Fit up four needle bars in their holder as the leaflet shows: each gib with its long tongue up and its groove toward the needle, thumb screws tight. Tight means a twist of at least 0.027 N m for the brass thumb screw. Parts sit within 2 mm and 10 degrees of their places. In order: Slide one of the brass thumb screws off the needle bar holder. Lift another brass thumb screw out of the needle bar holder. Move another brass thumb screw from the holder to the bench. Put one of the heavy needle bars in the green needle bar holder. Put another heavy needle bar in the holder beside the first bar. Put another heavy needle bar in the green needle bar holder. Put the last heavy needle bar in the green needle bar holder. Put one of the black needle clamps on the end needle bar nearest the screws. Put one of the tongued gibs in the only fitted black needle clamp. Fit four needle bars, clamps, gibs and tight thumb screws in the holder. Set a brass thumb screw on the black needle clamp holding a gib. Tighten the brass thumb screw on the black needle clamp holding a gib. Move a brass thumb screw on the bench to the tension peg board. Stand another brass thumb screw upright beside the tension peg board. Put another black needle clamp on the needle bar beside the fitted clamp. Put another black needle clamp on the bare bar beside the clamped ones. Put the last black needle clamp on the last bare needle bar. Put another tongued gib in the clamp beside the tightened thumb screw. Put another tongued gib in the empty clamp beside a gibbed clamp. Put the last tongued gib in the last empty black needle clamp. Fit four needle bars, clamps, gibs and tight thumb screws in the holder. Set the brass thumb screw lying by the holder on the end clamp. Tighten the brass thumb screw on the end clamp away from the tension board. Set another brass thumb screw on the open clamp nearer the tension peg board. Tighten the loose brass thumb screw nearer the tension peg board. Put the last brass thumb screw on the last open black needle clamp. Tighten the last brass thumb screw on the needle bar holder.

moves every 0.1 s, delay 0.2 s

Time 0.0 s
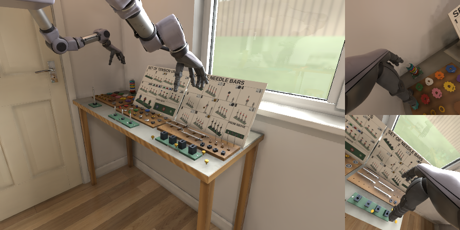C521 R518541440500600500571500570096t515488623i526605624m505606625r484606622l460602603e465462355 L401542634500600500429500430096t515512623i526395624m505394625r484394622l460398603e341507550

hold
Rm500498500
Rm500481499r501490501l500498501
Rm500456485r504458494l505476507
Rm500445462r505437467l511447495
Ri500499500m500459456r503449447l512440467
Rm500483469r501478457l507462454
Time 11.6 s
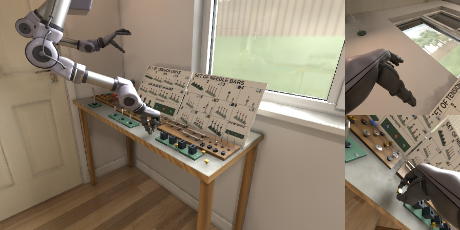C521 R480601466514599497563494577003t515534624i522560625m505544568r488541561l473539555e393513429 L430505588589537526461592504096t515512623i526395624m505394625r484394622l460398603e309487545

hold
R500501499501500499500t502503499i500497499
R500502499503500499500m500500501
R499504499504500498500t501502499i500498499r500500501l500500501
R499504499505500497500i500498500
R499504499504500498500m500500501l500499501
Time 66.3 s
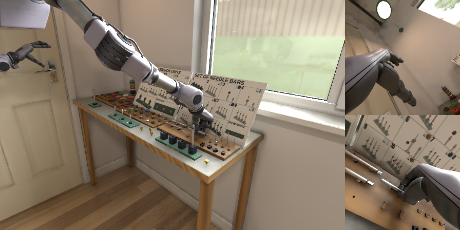C521 R535599462495600504570501571004t515538624i521557625m505557624r488541558l473539553e461509409 L320524550552537577467592478096t515512623i526395624m505394625r484394622l460398603e254506439

R508470483477484486500
R511468480472482483500r500501499l500501499
R513465479470482479500r500501499
R514465482472483476500
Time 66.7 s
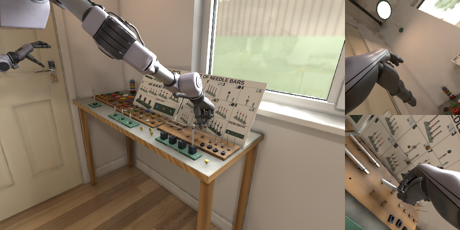C521 R539587455512597477556512582004t515538624i521557625m505557624r488542556l472540551e464500402 L320524550552537577467592478096t515512623i526395624m505394625r484394622l460398603e254506439

R511464486474485474500
R507465493478487472500
R499468499484489470500
R489474504491490468500
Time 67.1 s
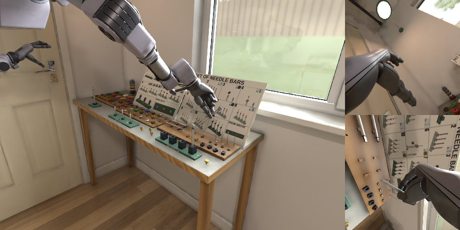C521 R545571447550571450544529585004t515538624i521557625m505557624r488543556l472540551e467488397 L320524550552537577467592478096t515512623i526395624m505394625r484394622l460398603e254506439

R477483503498494469500
R465494499503498470500
R457505493505501473500
R452518486504503478500
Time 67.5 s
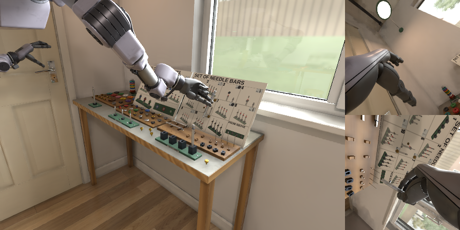C521 R540560449580536451545519587004t515538623i521557625m505557624r488543556l472540551e462491392 L320524550552537577467592478096t515512623i526395624m505394625r484394622l460398603e254506439

R454527480502505483500
R460534476500506488500
R470535477499506493500
R481531481498505497500
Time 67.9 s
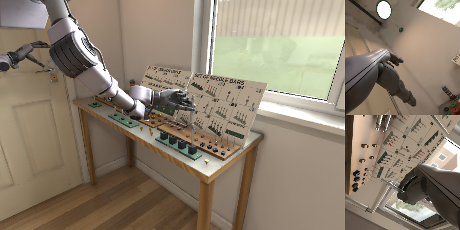C521 R521567443584513448552501585004t515538623i521557625m505557624r488543556l472540551e439511388 L320524550552537577467592478096t515512623i526395624m505394625r484394622l460398603e254506439

R490525487
R495516493499502501500
R499508498
hold
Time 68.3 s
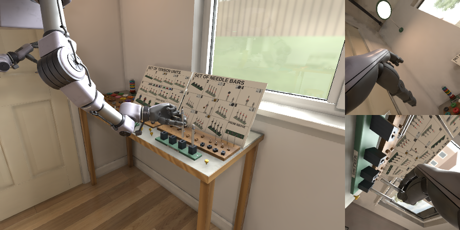C521 R514579436582508443557500582004t515538623i521557625m505557624r488543556l472540551e428520392 L320524550552537577467592478096t515512623i526395624m505394625r484394622l460398603e254506439

hold
hold
R501501499499500502500
R501502499499500503500
R501502499499500503500
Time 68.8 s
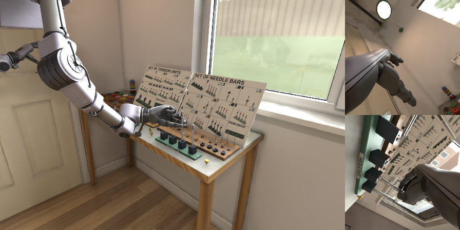C521 R514580436581509442558501582004t515538623i521557625m505557624r488543556l472540551e427521393 L320524550552537577467592478096t515512623i526395624m505394625r484394622l460398603e254506439

R500502500
R500502500
hold
hold
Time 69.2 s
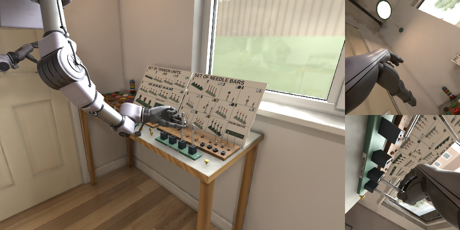C521 R514581435581511442558504582004t515538623i521557625m505557624r488543556l472540551e427520392 L320524550552537577467592478096t515512623i526395624m505394625r484394622l460398603e254506439

hold
R500501500
R500503500
R500504500
R500504500
hold
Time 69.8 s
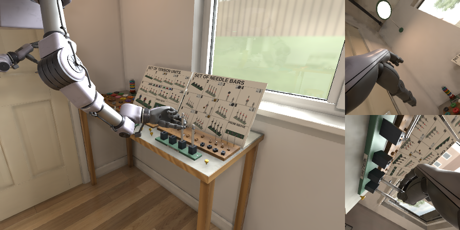C521 R514582435581511442558504582004t515538623i521557625m505557624r488543556l472540551e427521393 L320524550552537577467592478096t515512623i526395624m505394625r484394622l460398603e254506439

hold
hold
R500502500
R500504500
R500507500
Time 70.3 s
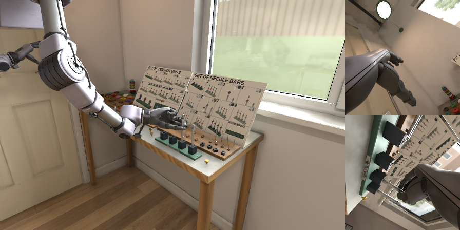C521 R514583435581511442558504582004t515538623i521557625m505557624r488543556l472540551e427522394 L320524550552537577467592478096t515512623i526395624m505394625r484394622l460398603e254506439

R500509499
R500509500
R500508500
R500507500
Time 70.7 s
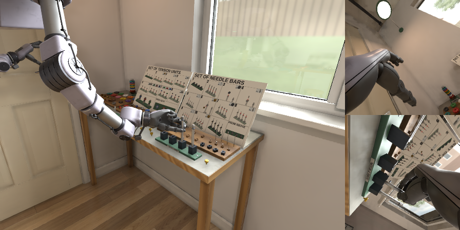C521 R514585435581511442558503582004t515538624i521557625m505557624r488543556l472540551e426523395 L320524550552537577467592478096t515512623i526395624m505394625r484394622l460398603e254506439

R500506500t501515494
R500504500
R500503499
hold
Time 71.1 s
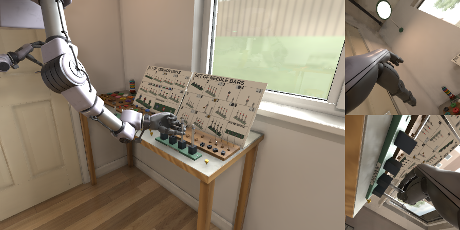C521 R514588435581511442558503582004t515538623i521557625m505557624r488543556l472540551e426525397 L320524550552537577467592478096t515512623i526395624m505394625r484394622l460398603e254506439

R500501500
hold
R500500500
Rt501512496i500493498m500494497
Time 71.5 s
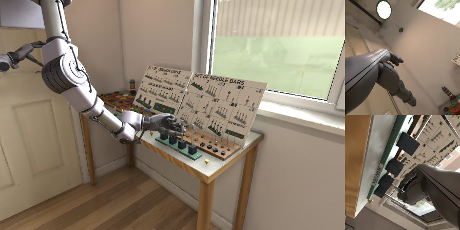C521 R514589435581511442558503582004t515538623i521558625m505557624r488543556l472540551e426525398 L320524550552537577467592478096t515512623i526395624m505394625r484394622l460398603e254506439

Rt500504499i500498499m500498499
Rt500499500i500501500m500501500
hold
Rt500499500i500501500m500501500
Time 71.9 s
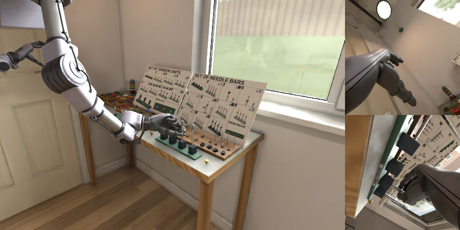C521 R514589435581511442558504582005t515537624i521558625m505557625r488543556l472540551e426525398 L320524550552537577467592478096t515512623i526395624m505394625r484394622l460398603e254506439

Ri500501500m500501500
Rt500497500i500503500m500503500
Rt500494500i501506500m500506500r500499503l500499502
Rt500493500m500506500r500499505l500499504
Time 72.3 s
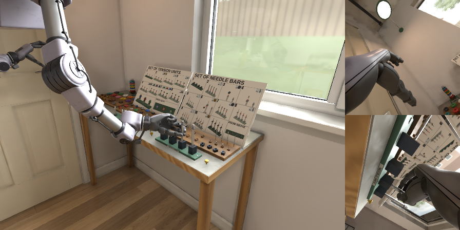C521 R514589435581511442558504582009t515536624i522560625m505559625r488543556l472540551e426525398 L320524550552537577467592478096t515512623i526395624m505394625r484394622l460398603e254506439

Rr500499505l500499504
Rr500499506l500499505
Rt500499501r500499505l500499504
Rr500499504l500499504
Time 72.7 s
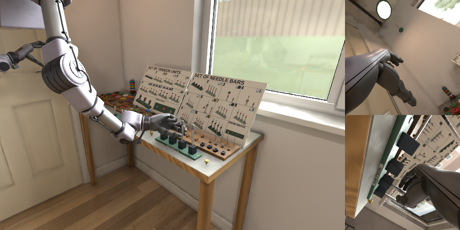C521 R514589435581511442558504582021t515529624i522566625m505565625r488542561l473539555e426525398 L320524550552537577467592478096t515512623i526395624m505394625r484394622l460398603e254506439

R498500502
R495499503
R492498506501500502500r500500501
R491498509503501505500
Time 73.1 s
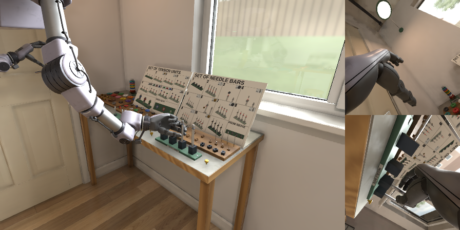C521 R513589436581511442558504582022t515528625i522566625m505565625r489540565l473538559e425525398 L320524550552537577467592478096t515512623i526395624m505394625r484394622l460398603e254506439

R492497514508502510500
R494496519513502515500
R500495526518503521500
R504495533522504525500
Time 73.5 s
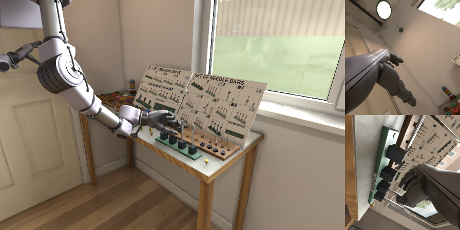C521 R510589440578524442559503581022t515528625i522566625m505565625r489540566l473538560e424525397 L320524550552537577467592478096t515512623i526395624m505394625r484394622l460398603e254506439

R507495542524504527500
R508497549524504528500
R509499552523504528500
R510500554524504529500
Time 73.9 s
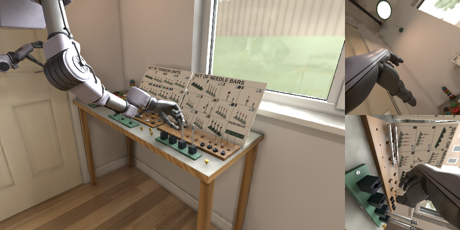C521 R511589455559566453563499578022t515528625i522566625m505565625r489540566l473538560e429522395 L320524550552537577468592478096t515512623i526395624m505394625r484394622l460398603e254506439

R509502549524504528500
R509504544524504528500
R508506536522504526500
R507506528519503522500
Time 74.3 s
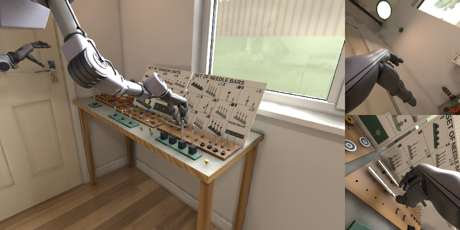C521 R514590478525595480567498574022t515528625i522566625m505565625r489540566l473538560e441521403 L320524550552537577467592478096t515512623i526395624m505394625r484394622l460398603e254506439

R504506517514503516500
R502505509510502511500
hold
R500501501
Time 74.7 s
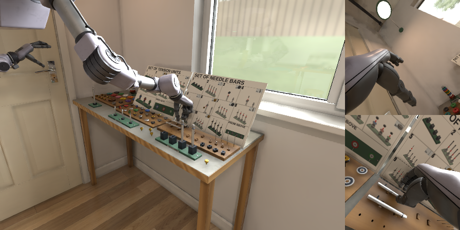C521 R516593489497600504571500571022t515528625i522566625m505565625r489540566l473538560e450520410 L320524550552537577467592478096t515512623i526395624m505394625r484394622l460398603e254506439

hold
R500500500
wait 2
R500502500
R500505500500500501500
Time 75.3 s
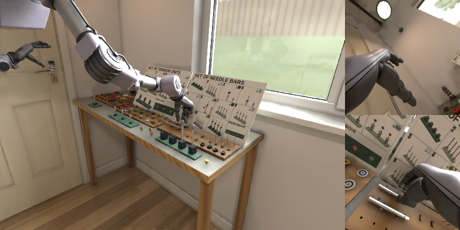C521 R516593490494600506571500570022t515528625i522566625m505565625r489540566l473538560e451519411 L320524550552537577467592478096t515512623i526395624m505394625r484394622l460398603e254506439

R499509500
R499511499
R499512499
R500512500
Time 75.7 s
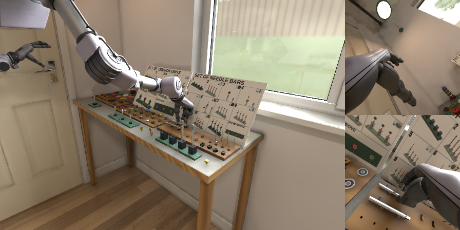C521 R516595490493600506571500570022t515528625i522566625m505565625r489540566l473538560e450520412 L320524550552537577467592478096t515512623i526395624m505394625r484394622l460398603e254506439

R500510501
R500506500
R500503499
hold
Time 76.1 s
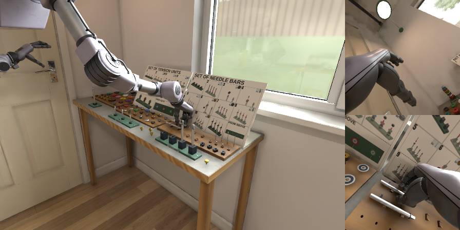C521 R516600490493600506571500570022t515528625i522566625m505565625r489540566l473538560e448523415 L320524550552537577467592478096t515512623i526395624m505394625r484394622l460398603e254506439

hold
hold
Rt500503500m500499501
Rt500506500i500497501m500496501
Rt500506499
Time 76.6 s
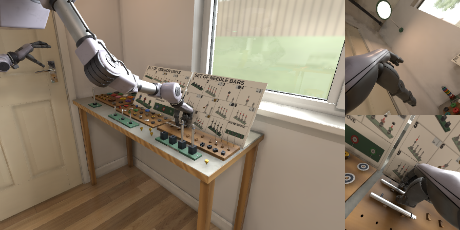C521 R516601489493600506571500570022t515528625i522566625m505565625r489540566l473538560e448523415 L320524550552537577467592478096t515512623i526395624m505394625r484394622l460398603e254506439

Rt500506499i500496500m500494499
Rt500505500i499494500m500494500
Ri499494500m500495500
Rt500499500i500498500m500499500
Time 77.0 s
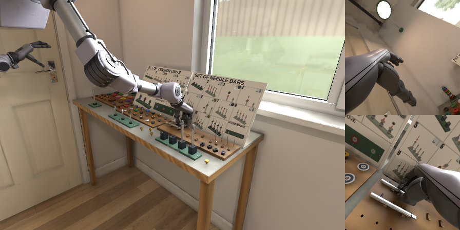C521 R516601489493600506571500570010t515535624i522562626m505560625r489540566l473538560e448523415 L320524550552537577467592478096t515512623i526395624m505394625r484394622l460398603e254506439

Rt501506497i500498498m500497497r500500499l500500499
Rt502513494i500495497m500495496r500500497l500500497
Rt502513496
Rt502516494i499493497m500493497r500500497
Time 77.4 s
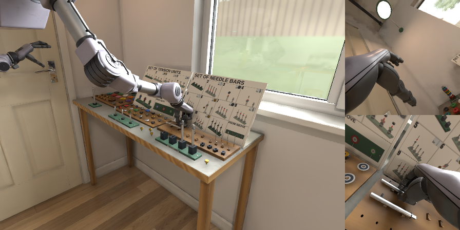C521 R516601489493600506571500570006t515537624i521558625m505557625r489540566l473538559e448523415 L320524550552537577467592478096t515512623i526395624m505394625r484394622l460398603e254506439

Rt502517494i499492497m500492497r500500497l500500498
Rt502517493l500500498
Rm500491496r500500497l500500498
Ri499491497l500500498
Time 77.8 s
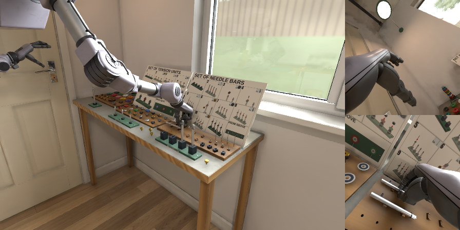C521 R515601489493600506571500570004t515538623i521558624m505557624r489540562l473538556e448523415 L320524550552537577467592478096t515512623i526395624m505394625r484394622l460398603e254506439

R501499500r500501497l500501498
hold
Rr500501498l500501498
hold
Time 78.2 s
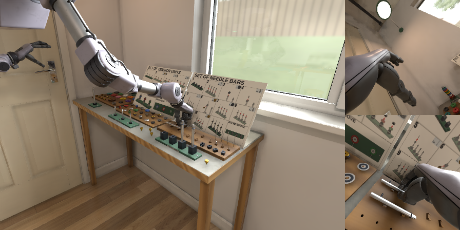C521 R516601489493600506571500570004t515539623i521558625m505557625r488541558l473538553e448523415 L320524550552537577467592478096t515512623i526395624m505394625r484394622l460398603e254506439

Ri499492497r500501498l500501498
hold
R500499501
R500497501
R500492500499500498500
R500486498497500496500
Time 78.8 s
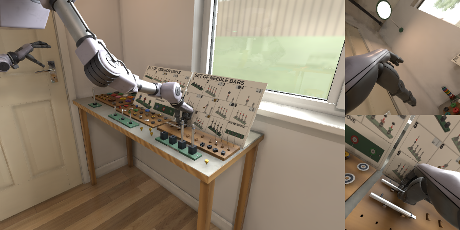C521 R516600490493600506571500570004t515539623i521558625m505557625r488542556l472540551e448523415 L320524550552537577467592478096t515512623i526395624m505394625r484394622l460398603e254506439

R498480495493499491500
R495475492488498486500
R492472486483498481500
R490471478480498477500
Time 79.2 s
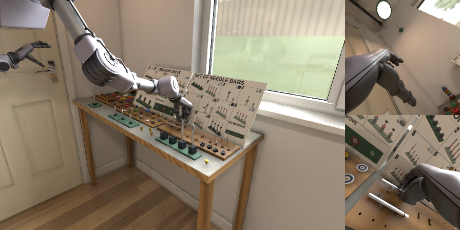C521 R516594488503600499570499571004t515539623i521558625m505557625r488542556l472540551e448521412 L320524550552537577467592478096t515512623i526395624m505394625r484394622l460398603e254506439

R488475471478498474500
R487480463477498473500
R486486460477498473500
R486490457477497473500
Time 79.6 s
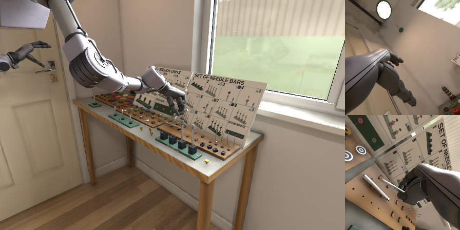C521 R512582477536589471568497574004t515539623i521558625m505557625r488542556l472540551e442521404 L320524550552537577467592478096t515512623i526395624m505394625r484394622l460398603e254506439

R486495456476497473500
R488499458477498473500
R489502463477498474500
R490505469479498476500
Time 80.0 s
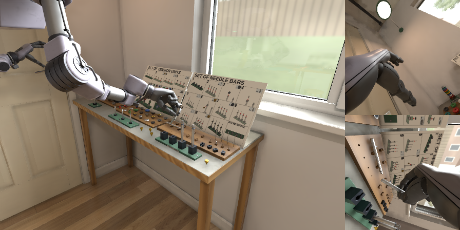C521 R508577459565556448564497577004t515539623i521558625m505557625r488542556l472540551e429523397 L320524550552537577467592478096t515512623i526395624m505394625r484394622l460398603e254506439

R493508477482498480500
R496510485487499485500
R498509492492499491500
R499507496496500496500
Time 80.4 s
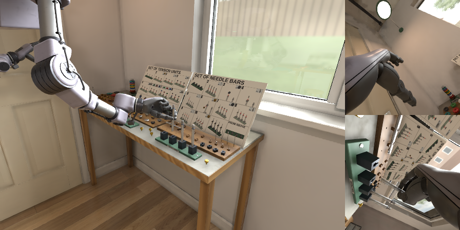C521 R504577447578516440561499579004t515539623i521558625m505557625r488542556l472540551e420525396 L320524550552537577467592478096t515512623i526395624m505394625r484394622l460398603e254506439

R500505498
hold
hold
R500500500
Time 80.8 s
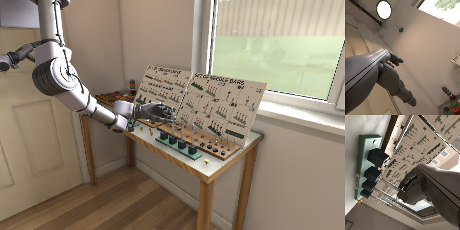C521 R504579445579509439561500579004t515539623i521558625m505557625r488542556l472540551e419527398 L320524550552537577467592478096t515512623i526395624m505394625r484394622l460398603e254506439

hold
Rt502516494r500501500l500501500
hold
R500501500499500501500
R501502500499501504500
R501502499500502505500
R501502500
R500502500
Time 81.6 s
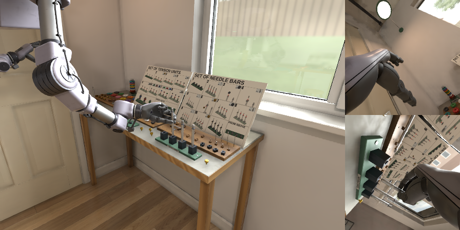C521 R504580445578510439561502579004t515539623i521558625m505557624r488543556l472541551e419527398 L320524550552537577467592478096t515512623i526395624m505394625r484394622l460398603e254506439

hold
hold
hold
R500502499
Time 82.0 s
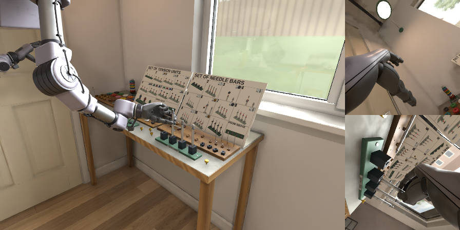C521 R504581445577512438562503578004t515539623i521558625m505557624r488543556l472541551e419527398 L320524550552537577467592478096t515512623i526395624m505394625r484394622l460398603e254506439

R500504499
R500505500
R500504500
hold
hold
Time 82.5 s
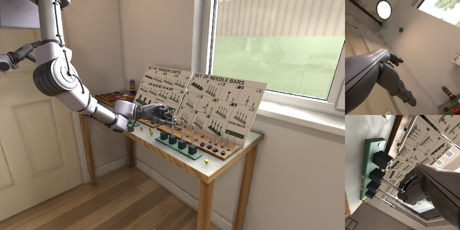C521 R504582445577512438562503578004t515539623i521558625m505557624r488543556l472541551e418528399 L320524550552537577467592478096t515512623i526395624m505394625r484394622l460398603e254506439

hold
R500502500
R500504500
R500507500
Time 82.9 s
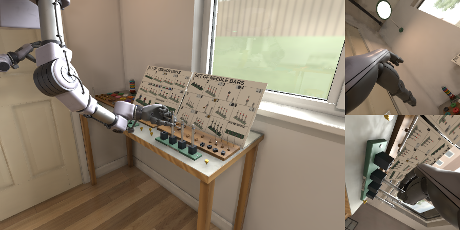C521 R504583445578512438562503578004t515539623i521558625m505557624r488543556l472541551e418528399 L320524550552537577467592478096t515512623i526395624m505394625r484394622l460398603e254506439

R500509500
R500509500
R500508500
R500507500
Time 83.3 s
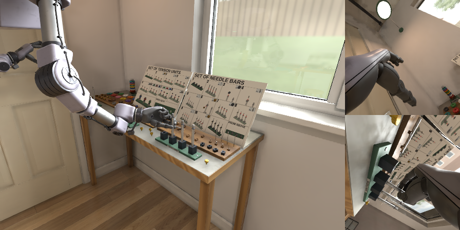C521 R504586445578512438562503578004t515539623i521558625m505557624r488543556l472541551e418529401 L320524550552537577467592478096t515512623i526395624m505394625r484394622l460398603e254506439

R500506500
R500505500t501515494m500492496
hold
R501502500
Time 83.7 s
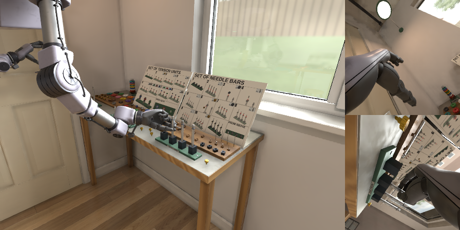C521 R504589445578512438562503578004t515539623i521558625m505557624r488543556l472541551e418530403 L320524550552537577467592478096t515512623i526395624m505394625r484394622l460398603e254506439

hold
R500500500
hold
hold
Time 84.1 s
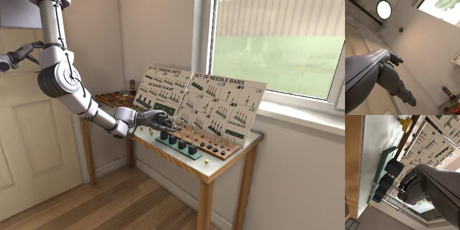C521 R504590445577512438562503578004t515538623i521558625m505557624r488543556l472541551e418530404 L320524550552537577467592478096t515512623i526395624m505394625r484394622l460398603e254506439

hold
Rt501508497i500496499m500496498
Rt500501500i500499500m500499500
Rt500499500i500501500m500501500
hold
